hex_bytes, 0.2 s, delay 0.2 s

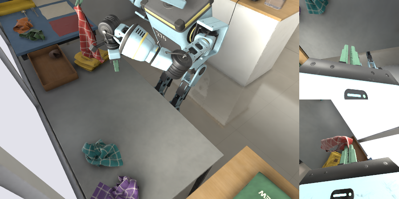R -379 463 1059, -43 74 -51, -82 -56 -12, 2. L -154 604 713, 0 100 0, -21 0 98, 8. Base. Camera 954, 0 76 65, 100 0 0

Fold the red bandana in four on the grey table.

800800800800800800F8D800800800800800800EAC800800800
